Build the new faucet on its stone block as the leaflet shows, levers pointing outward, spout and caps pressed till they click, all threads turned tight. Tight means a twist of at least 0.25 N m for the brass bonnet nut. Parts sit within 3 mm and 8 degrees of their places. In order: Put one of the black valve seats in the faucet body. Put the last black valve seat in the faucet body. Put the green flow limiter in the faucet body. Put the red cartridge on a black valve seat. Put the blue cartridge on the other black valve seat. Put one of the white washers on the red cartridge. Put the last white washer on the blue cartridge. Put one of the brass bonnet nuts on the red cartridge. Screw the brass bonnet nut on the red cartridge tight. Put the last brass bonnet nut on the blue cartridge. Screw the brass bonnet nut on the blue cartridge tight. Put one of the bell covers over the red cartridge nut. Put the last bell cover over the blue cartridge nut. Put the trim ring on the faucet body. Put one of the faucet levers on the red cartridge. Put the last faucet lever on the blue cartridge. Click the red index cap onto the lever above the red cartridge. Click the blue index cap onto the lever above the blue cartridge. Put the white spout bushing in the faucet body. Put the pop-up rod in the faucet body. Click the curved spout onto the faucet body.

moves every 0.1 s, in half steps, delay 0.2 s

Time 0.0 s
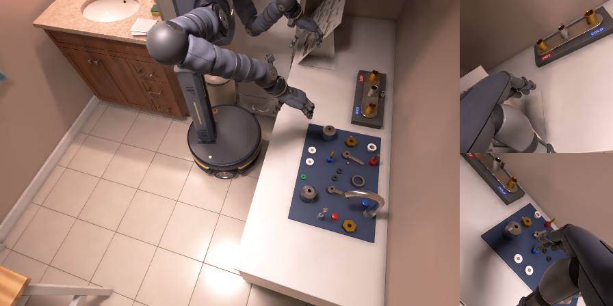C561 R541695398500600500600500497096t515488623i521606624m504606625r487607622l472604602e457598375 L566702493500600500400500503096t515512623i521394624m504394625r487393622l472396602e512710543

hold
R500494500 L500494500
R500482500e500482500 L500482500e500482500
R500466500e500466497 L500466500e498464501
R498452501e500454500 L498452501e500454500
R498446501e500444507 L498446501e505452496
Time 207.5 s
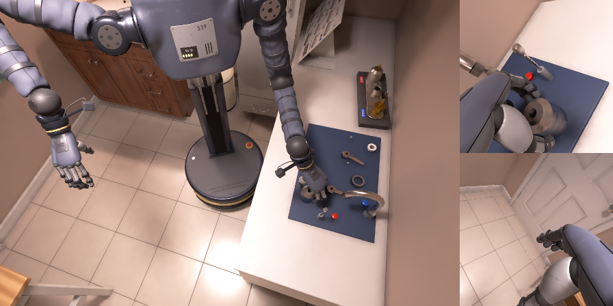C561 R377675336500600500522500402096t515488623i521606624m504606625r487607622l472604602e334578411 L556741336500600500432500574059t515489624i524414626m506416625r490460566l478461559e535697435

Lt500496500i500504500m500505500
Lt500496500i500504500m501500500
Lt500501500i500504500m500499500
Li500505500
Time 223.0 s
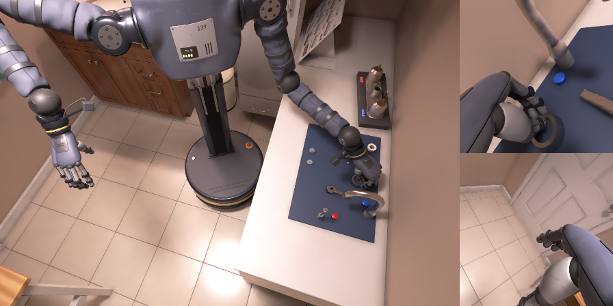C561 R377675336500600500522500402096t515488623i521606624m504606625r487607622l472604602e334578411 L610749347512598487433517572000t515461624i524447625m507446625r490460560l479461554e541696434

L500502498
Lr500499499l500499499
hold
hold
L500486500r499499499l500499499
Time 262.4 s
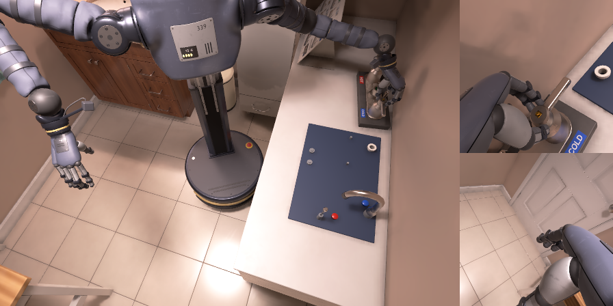C561 R377675336500600500522500402096t515488623i521606624m504606625r487607622l472604602e334578411 L641724429488598484425502566025t514474624i524433626m506434625r490457556l478459551e559669487

Lt500503500i500497500m500497500
Lt500504500i500496500m500496500
L500500500t500507499i500492499m500492500r500502504l500500503
Lt501505499i500494499m500494500r500501503l500501503
Lt501503500i500497500r500502507l501502506
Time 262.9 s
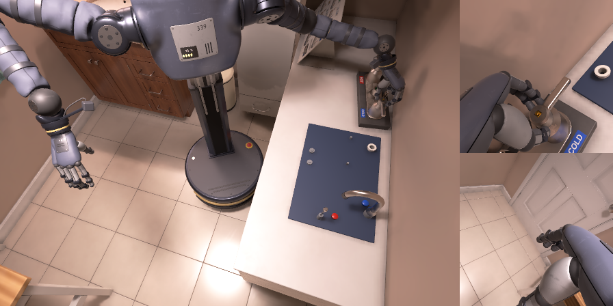C561 R377675336500600500522500402096t515488623i521606624m504606625r487607622l472604602e334578411 L641725429488598484425501566032t514477625i524430626m506431625r490457556l478459551e559669487

Lr500501504l501501504
L500498500l500500503
L498484500r500500502l500500502
L494464496m501500500r500500502
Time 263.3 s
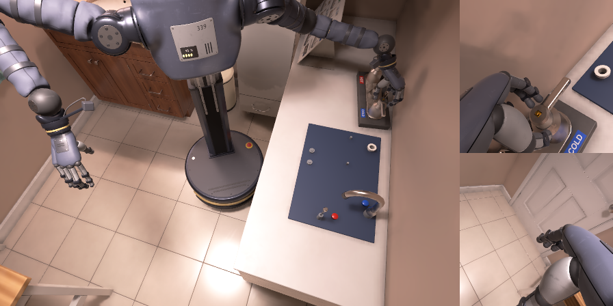C561 R377675336500600500522500402096t515488623i521606624m504606625r487607622l472604602e334578411 L641725429488598484425502566043t515482624i524424626m506425625r490460562l478460556e559669487

L475448477502504498500r500500502
L454442456504506496500t500496500i500505499m500503500r500500502l501501502
L437454439504506496500i500503499m500501500l501501501
L425470428504508494500t500489498i499506499m500504499r500500499l501500499
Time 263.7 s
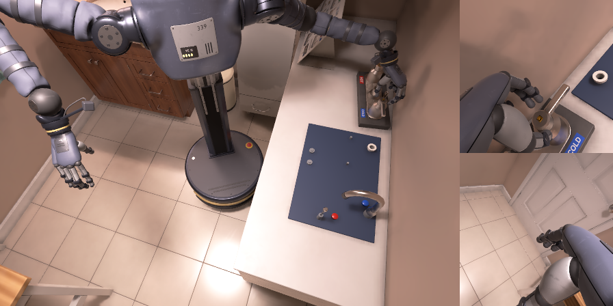C561 R377675336500600500522500402096t515488623i521606624m504606625r487607622l472604602e334578411 L639718427488598484426502567043t515482624i524424626m506425625r490460564l478460558e558667489

L422480424506510494500t500498500i500501500m500501500r500500501l500499500
L420482424506510494500t500492499i500504500m500504500r500500499l500500499
L420480424506508494500t500503501i500499501m500501501r500500501l500500501
L422480422506508494500t500496500i500502500m500502500
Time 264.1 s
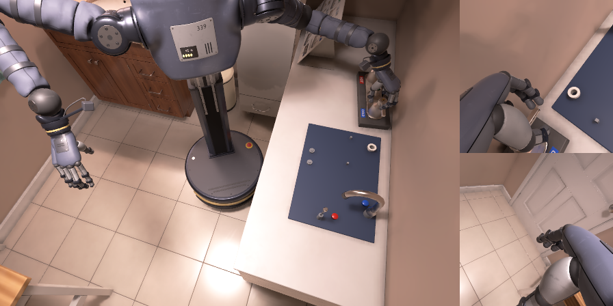C561 R377675336500600500522500402096t515488623i521606624m504606625r487607622l472604602e334578411 L624710413492599489430502571031t515474623i523430625m506428624r490460565l479461559e555667492

L426478418506510494500t500504500i500498500m500499500r500500501
L428480416506510494500t500503500i500499500
L432480415506508494500
L438480411506508494500
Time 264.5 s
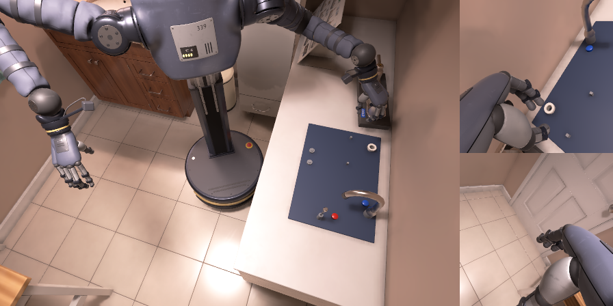C561 R377675336500600500522500402096t515488623i521606624m504606625r487607622l472604602e334578411 L607706396496600495435502576028t515473624i523431625m506430625r490460566l479461559e557670488

L445478407506510494500
L449478403506510494500
L453480400506510494500
L459480398506510494500
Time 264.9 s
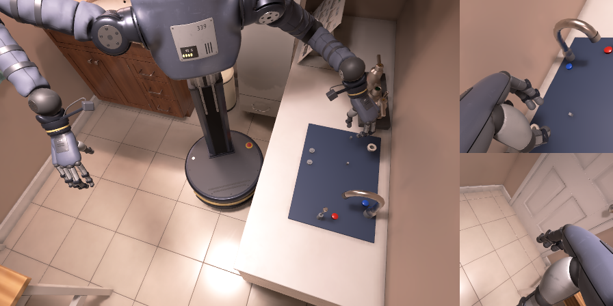C561 R377675336500600500522500402096t515488623i521606624m504606625r487607622l472604602e334578411 L594702377501600500440501580033t515477624i523429625m506429625r490460566l479461559e566673474

L467480396506508494500
L471478394504508494500
L475478393504510494500
L481480391504510494500
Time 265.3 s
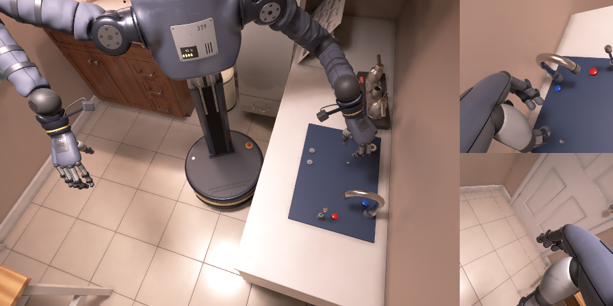C561 R377675336500600500522500402096t515488623i521606624m504606625r487607622l472604602e334578411 L585697356506600505445499583033t515477624i523429625m506429625r490460566l479461559e575674450

L485482391504510494500
L487484391506510494500
L487494391506510492500
L487508393506512492500
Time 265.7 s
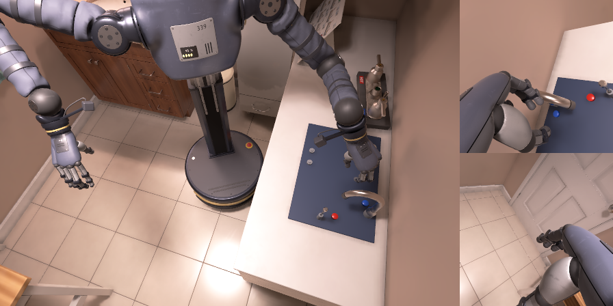C561 R377675336500600500522500402096t515488623i521606624m504606625r487607622l472604602e334578411 L581693333511599509451498587033t515477624i523429625m506429625r490460566l479461559e574673424

L488532411506510492500m500501500
L491552435502508494500
L494570464
L499580488
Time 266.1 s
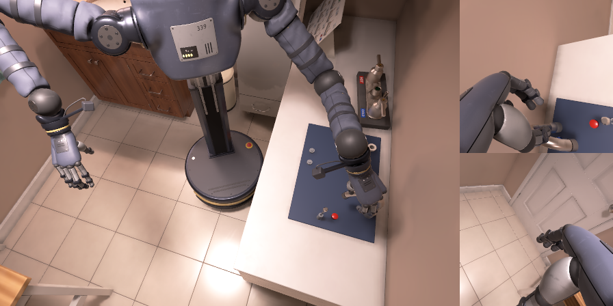C561 R377675336500600500522500402096t515488623i521606624m504606625r487607622l472604602e334578411 L579695311517598514457494590033t515477624i523429625m506429625r490460566l479461559e568670403

L500584506
L499584518
L499580524
L501578528500500500500
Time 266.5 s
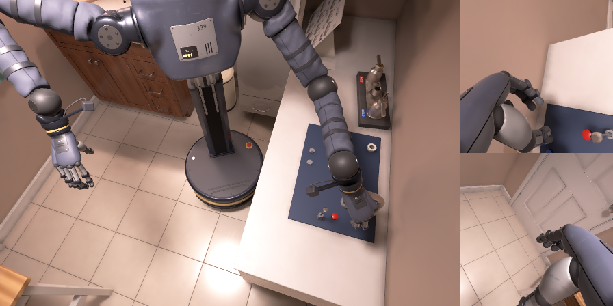C561 R377675336500600500522500402096t515488623i521606624m504606625r487607622l472604602e334578411 L578711306518597514459495591033t515477624i523429625m506429625r490460566l479461559e563673402

L501578528
L503576528
L503562522
L501544516
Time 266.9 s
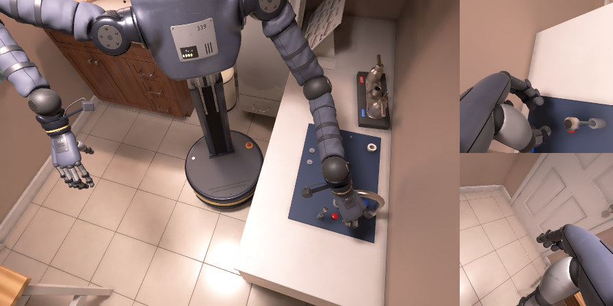C561 R377675336500600500522500402096t515488623i521606624m504606625r487607622l472604602e334578411 L578728312518597514459495591033t515477624i523429625m506429625r490460566l479461559e561679408

L500522508
hold
hold
L500512500
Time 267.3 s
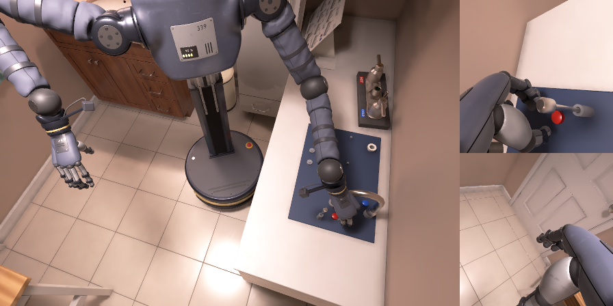C561 R377675336500600500522500402096t515488623i521606624m504606625r487607622l472604602e334578411 L578739315518597514459495591033t515477624i523429625m506429625r490460566l479461560e560681411

L500524500
L500530500
L500530500
L500528500
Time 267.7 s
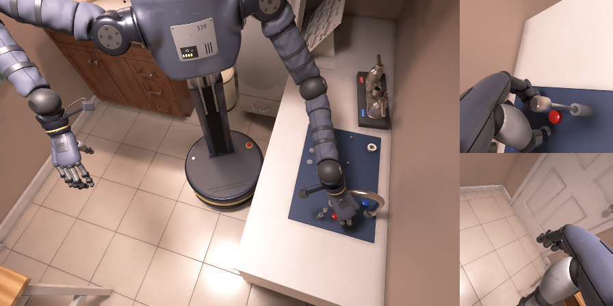C561 R377675336500600500522500402096t515488623i521606624m504606625r487607622l472604602e334578411 L578741315518597514459495591033t515477624i523429625m506429625r490460566l479461559e559682411

L500524500
L500522500
L498518500
L500510500
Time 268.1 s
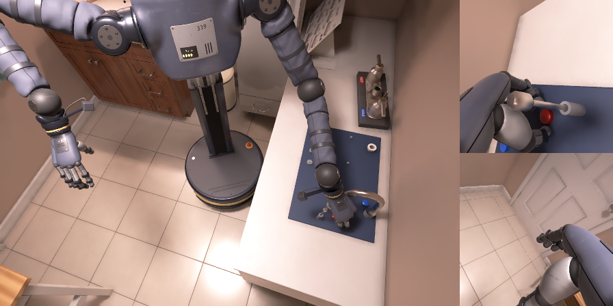C561 R377675336500600500522500402096t515488623i521606624m504606625r487607622l472604602e334578411 L578747315518597514459495591033t515477624i523429625m506429625r490460566l479461560e557682410

hold
L500506502i501499500
Lt500497500i501503500m500503500
Lt500496500i501504500m500504500
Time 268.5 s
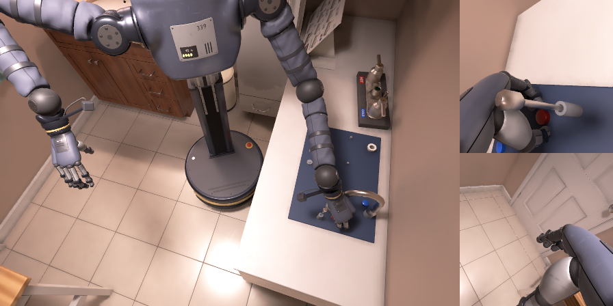C561 R377675336500600500522500402096t515488623i521606624m504606625r487607622l472604602e334578411 L578749315519597513459495591032t515477624i523430625m506429625r490460566l479461560e556683409

Lt500496500m500504500
Lt500496500i500504500m500504500
Lt500497500i500505500m500504500
Lt500497500i500505500m500504500
Lt500497500i500506499m500504500
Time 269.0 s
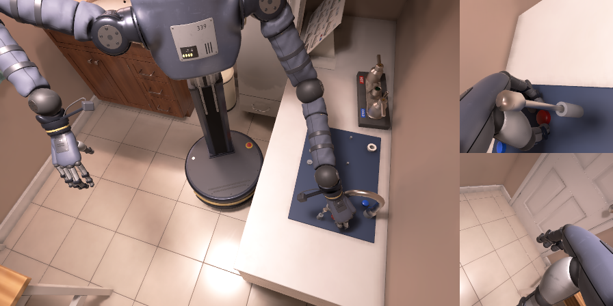C561 R377675336500600500522500402096t515488623i521606624m504606625r487607622l472604602e334578411 L578749315519597513459496591025t515473624i524431625m506434625r490460566l479461559e556683409

Lt500497500i500507499m500504500
Lt500497500i500507499m500504500
Lt500502500i500505500m500499500
Li500502500
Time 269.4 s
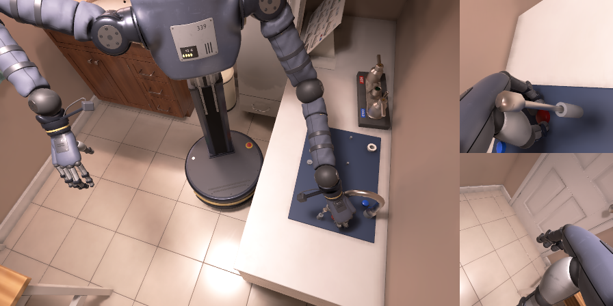C561 R377675336500600500522500402096t515488623i521606624m504606625r487607622l472604602e334578411 L578749315519597513459496591018t515470624i524435625m506438625r490460566l479461560e556683409

Lt500495499m500503499
Lt501491498i499503499m500505499r500500498l500500498
Lm500504499r500500497
Li499504499m500504499l501500497
Lt500494499r500500497
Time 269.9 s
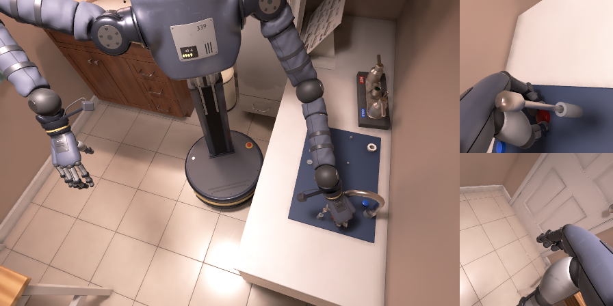C561 R377675336500600500522500402096t515488623i521606624m504606625r487607622l472604602e334578411 L578749315519597513459496591015t515469624i524438626m506439625r490460565l478461559e556683409

Li500503499r500499498l501499498
L500504504r500499498
L500496504
L500486502
L500478502t501494498i499503499m500505498l500500499
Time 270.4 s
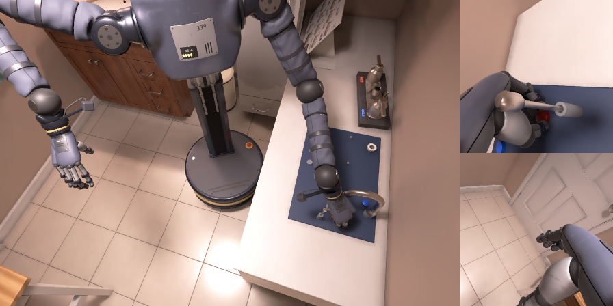C561 R377675336500600500522500402096t515488623i521606624m504606625r487607622l472604602e334578411 L578749315519597513459495591014t515468624i524439625m506439625r490459561l479460556e556683409

L500474500t501496499m500503499r500499499
L500472500t500496499i500502500r500499498l500500498
L500472500t499503502i501500501m500500502r500501505l500501505e514492503
L502482500t499501502i501501501m500502502r500501506
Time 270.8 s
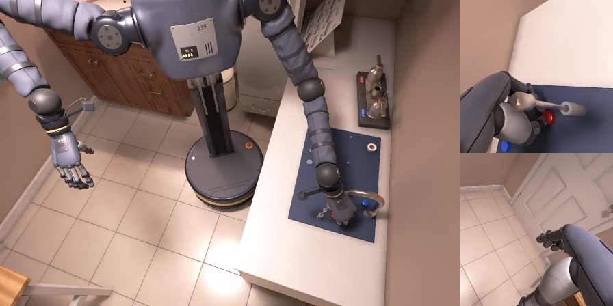C561 R377675336500600500522500402096t515488623i521606624m504606625r487607622l472604602e334578411 L578745315518597514459495591004t516462623i523442624m506444624r490459561l479460555e557682410

Lt500500502i500503501m500503501
Lt500496500i500504500m500505500
Lt500506500i500494500m500491500
Lt500516500i500484500m500482500
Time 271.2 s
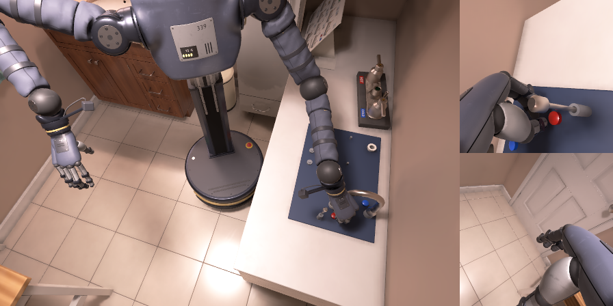C561 R377675336500600500522500402096t515488623i521606624m504606625r487607622l472604602e334578411 L578741315518597514459495591003t515463624i524443625m506446626r490460566l479461559e559681411

hold
Li500491500
hold
hold
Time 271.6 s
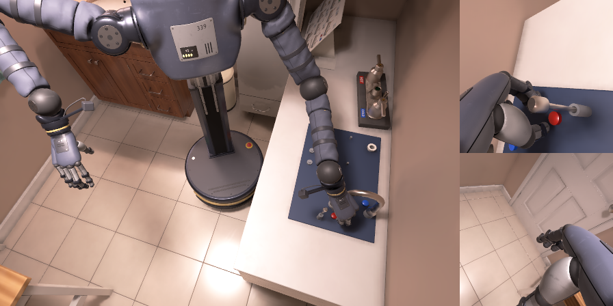C561 R377675336500600500522500402096t515488623i521606624m504606625r487607622l472604602e334578411 L578741315518597514459495591027t515474625i524432626m506432626r490459566l479461560e559681411

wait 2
L500502500
L500512500500498500500
L500522500
L500528500500498500500
